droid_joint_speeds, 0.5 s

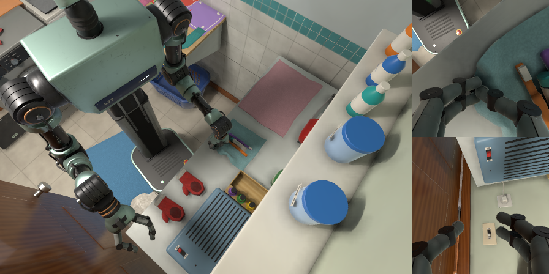R joints -4 12 137 7 -83 -81, 511 -260 1211, 77 0 -64, 0 100 0, 45, tips 0 -32 145, 12 31 146, -12 30 146. L joints -12 -1 97 1 -85 -119, 347 226 877, 1 -3 -100, 47 88 -2, 0, tips 0 2 138, 12 -7 142, -12 -7 142. Torso joints 938. Base. Camera 617 -85 2033, -28 24 -93, 65 76 0

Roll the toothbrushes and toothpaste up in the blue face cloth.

[0.00, -0.01, 0.00, 0.00, 0.00, -0.01, 0.64, 0.000, 0.000, 0.000, 0.000, 0.000, 0.000, 0.000, 0.000, 0.000, 0.02, 0.02, -0.04, 0.02, 0.02, 0.00, 1.00, 0.000, -0.009, 0.000, 0.000, 0.010, -0.001, 0.000, 0.010, -0.001, 0.000, 0.000, 0.000, 0.000]
